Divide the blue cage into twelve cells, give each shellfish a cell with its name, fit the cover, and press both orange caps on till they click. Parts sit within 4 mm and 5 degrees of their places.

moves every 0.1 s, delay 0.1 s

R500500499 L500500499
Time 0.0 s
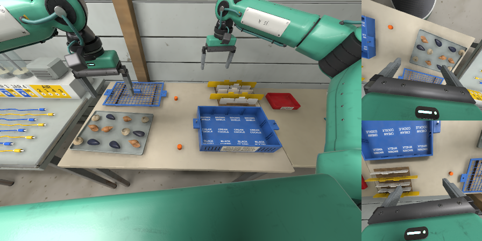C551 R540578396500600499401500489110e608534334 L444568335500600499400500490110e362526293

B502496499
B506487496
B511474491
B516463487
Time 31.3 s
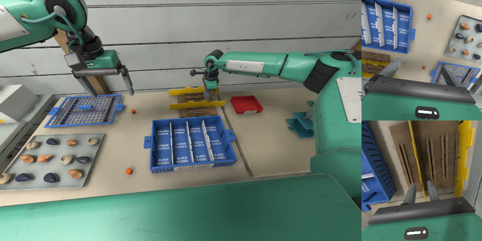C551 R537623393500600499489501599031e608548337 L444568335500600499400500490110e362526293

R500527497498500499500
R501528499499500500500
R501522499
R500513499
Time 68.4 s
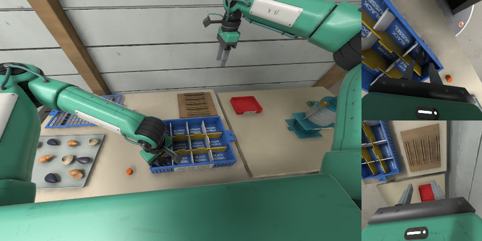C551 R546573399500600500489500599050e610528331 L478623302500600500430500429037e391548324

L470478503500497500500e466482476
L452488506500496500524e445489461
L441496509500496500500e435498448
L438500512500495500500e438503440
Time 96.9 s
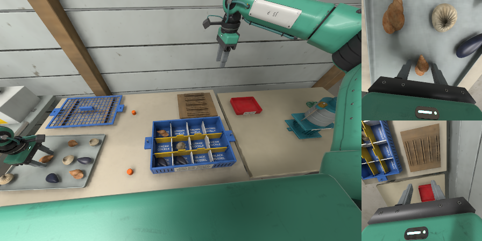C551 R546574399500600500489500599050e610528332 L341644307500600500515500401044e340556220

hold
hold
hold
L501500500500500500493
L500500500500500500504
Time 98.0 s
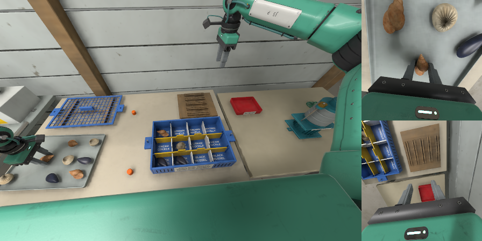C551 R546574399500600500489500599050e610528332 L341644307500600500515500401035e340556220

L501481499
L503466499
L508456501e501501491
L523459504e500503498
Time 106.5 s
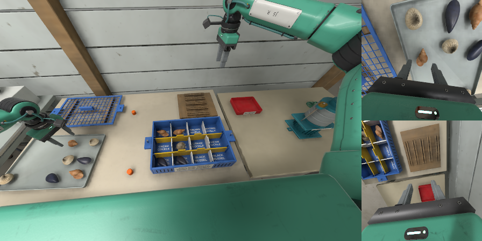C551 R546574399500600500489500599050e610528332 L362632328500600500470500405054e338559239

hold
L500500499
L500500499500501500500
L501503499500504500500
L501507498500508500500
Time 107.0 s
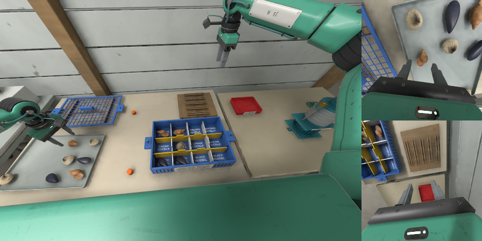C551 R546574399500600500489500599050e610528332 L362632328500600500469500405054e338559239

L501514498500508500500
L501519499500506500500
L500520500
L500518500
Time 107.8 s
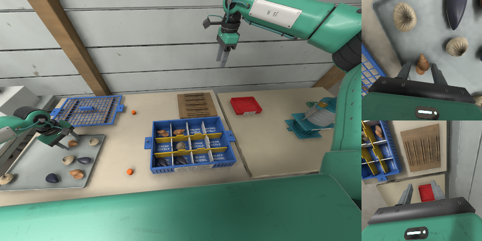C551 R546574399500600500489500599050e610528332 L362644327500600500459500409054e338561242

L500500499500500500477
hold
hold
hold
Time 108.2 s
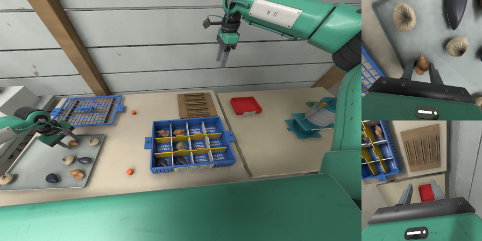C551 R546574399500600500489500599050e610528332 L362644327500600500459500409035e338561241

L501500499500500500493
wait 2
L500492499
L500482499
L502467499
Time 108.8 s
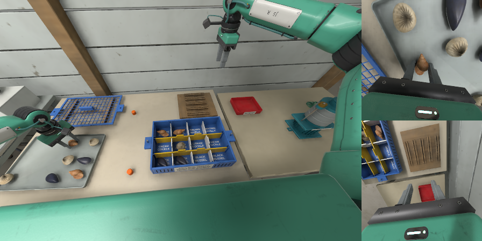C551 R546574399500600500489500599050e610528332 L362641327500600500459500409035e338560240

L507455500
L523459502
L540470504e500496516
L554483506e501497528
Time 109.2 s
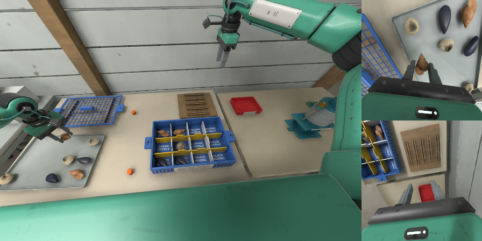C551 R546574399500600500489500599050e610528332 L369624328500600500459500409035e338558242

L561493507e504500535
L563499507e506502541
L564500507
L564499507
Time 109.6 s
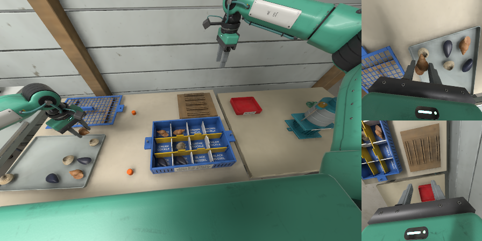C551 R546574399500600500489500599050e610528332 L395621331500600500459499409035e341559259

L563500507
L563500507
L564499507501500500500e526502555
L564499507e530499555
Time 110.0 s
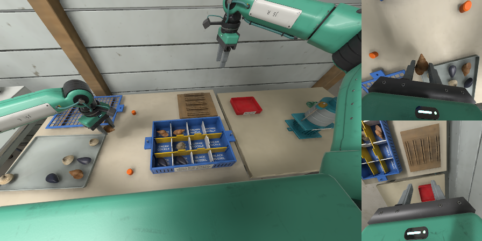C551 R546574399500600500489500599050e610528331 L426621335499600500459499409035e350561283

L563499506
L563499506
L563499507
L563499507
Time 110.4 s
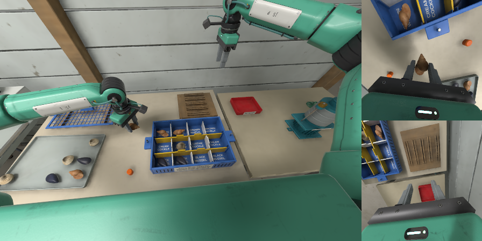C551 R546574399500600500489500599050e610528331 L454620339499600500459499409035e368562307

L563499507e550500542
L563499507e553500538
L563499507e554502533
L563500506e557503529
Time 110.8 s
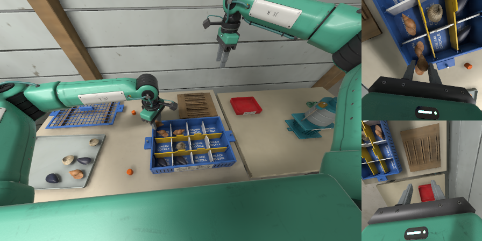C551 R546574399500600500489500599050e610528331 L479620342499600500459499409035e391562324

L563500506e559500525
L562500507
L560500507
L549505505
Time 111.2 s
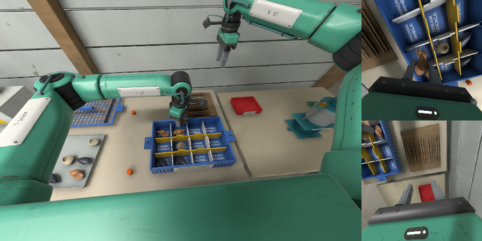C551 R546574399500600500489500599050e610528331 L506619345499600500459499409035e418562334

L536511503
L519519502
L505526501
L499531500
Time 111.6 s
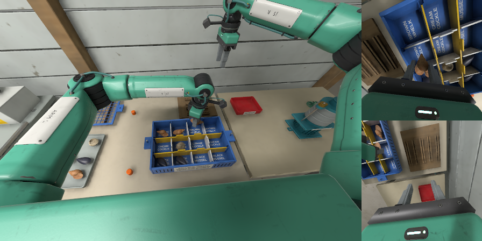C551 R546574399500600500489500599050e610528331 L520625347499600500459500409035e428566335

L498533499
L499530499
L499525500
L499518499
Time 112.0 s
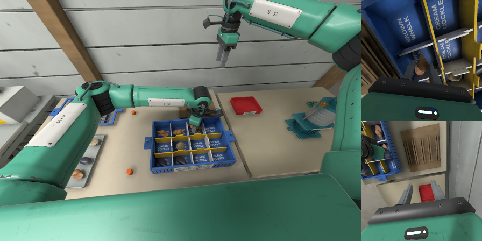C551 R546574399500600500489500599050e610528331 L520640347499600500459500409035e429573334

L500511499500500499510
hold
L499501499
hold
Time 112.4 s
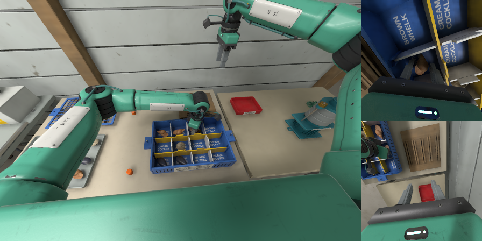C551 R546574399500600500489500599050e610528331 L520643347500600500459500409045e428575334

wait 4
L499501499
hold
hold
L499500499
hold
L499499499
L500492499
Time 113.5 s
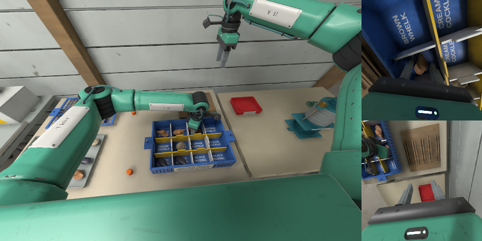C551 R546574399500600500489500599050e610528331 L519643347500600500459500409045e428575334

L500482499
L500467499
L498456499
L493458497
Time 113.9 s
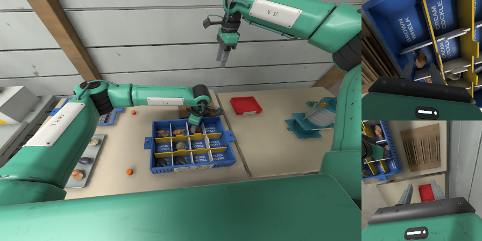C551 R546574399500600500489500599050e610528331 L519629347500600500459500409045e427568335

L486468494500500500517
L468481490
L449491486
L440497484
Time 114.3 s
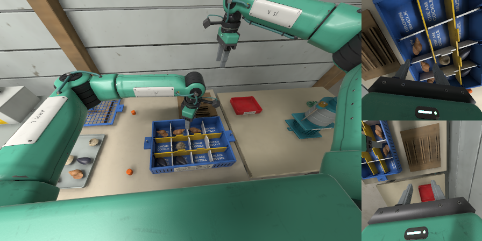C551 R546574399500600500489500599050e610528331 L506619343500600500459500409062e413562332

L438500483
L437502482500501501500
L436503482
L436504482
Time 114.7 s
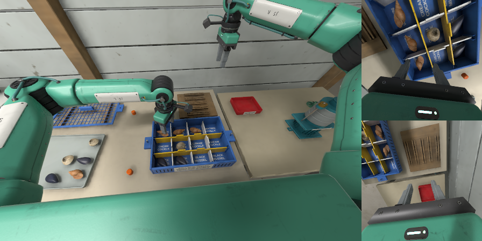C551 R546574399500600500489500599050e610528331 L479619336500600501458501409062e387562321

L437503482
L437503482
L437503482e448497448
L437503482e451494443
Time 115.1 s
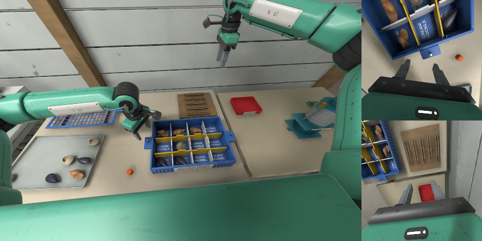C551 R546574399500600500489500599050e610528331 L448621327500600501458501409062e362562301

L437502482e456496438
L437502482499501500500e462498434
L437502482e467494431
L438503482
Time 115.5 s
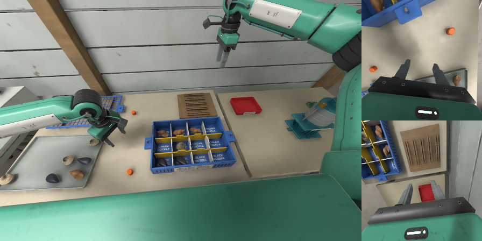C551 R546574399500600500489500599050e610528332 L423621320501600500458500409062e344559271

L438502483500500501500
L438502482
L438502482
L438502483
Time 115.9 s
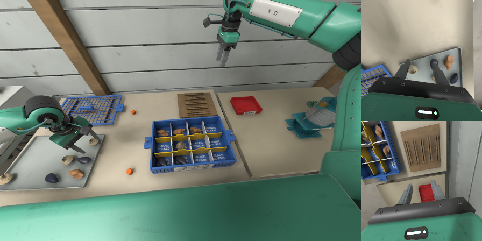C551 R546573399500600500489500599050e610528332 L396621313501600500458500409062e338558240

L440503483500501501500
L445508484
L455513487
L473518493
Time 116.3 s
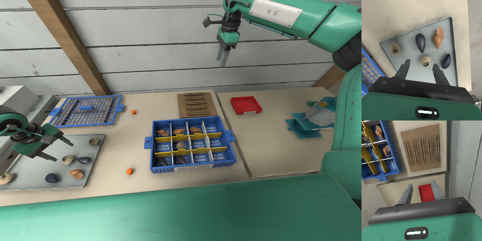C551 R546573399500600500489500599050e610528332 L370625306500600500457500410062e339556220

L490521497
L499517499
L501511499500500500500
L501505499
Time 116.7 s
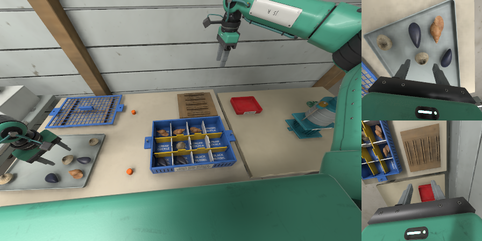C551 R546573399500600500489500599050e610528332 L369631306500600500457500410062e339556220

hold
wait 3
L501500500
hold
hold
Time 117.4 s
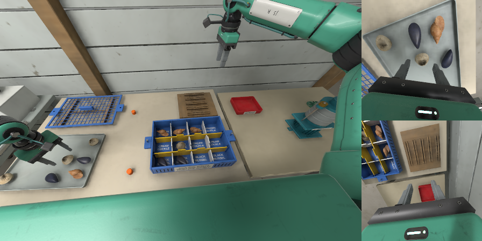C551 R546573399500600500489500599050e610528332 L369631306500600500457500410062e339556220

hold
L500508499
L500517499
L500523499
L500524500
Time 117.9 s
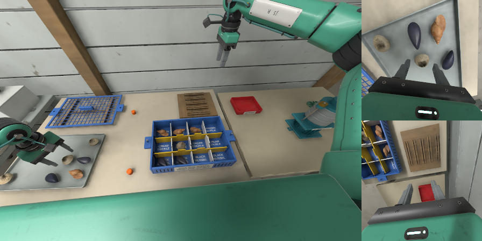C551 R546573399500600500489500599050e610528332 L369638306500600500457500410062e339556222

L500518500
L500510500
hold
L501502499
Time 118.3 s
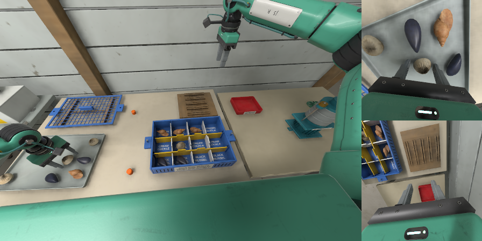C551 R546573399500600500489500599050e610528332 L369643306500600500457500410062e339557224

L501501499500500500477
L500500499
hold
hold
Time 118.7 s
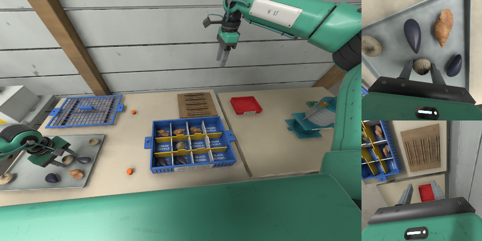C551 R546573399500600500489500599050e610528332 L369643306500600500457500410042e339556224

hold
L501500499500500500494
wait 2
L500492499
L501480499
L504465500
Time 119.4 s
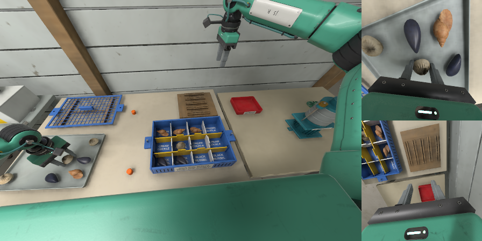C551 R546573399500600500489500599050e610528332 L369640306500600500457500410042e339556222

L509455500
L526459502500502500500
L545471504500503500500
L558485507500504501500
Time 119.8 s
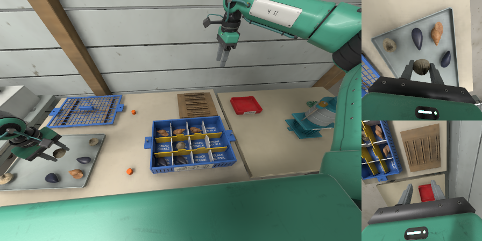C551 R546573399500600500489500599050e610528332 L377623307500600500455500411042e339556225

L564495508500505500500e497504551
L566500507500505499500e500502560
L566500507500504499500e506502566
L566500507500504500500
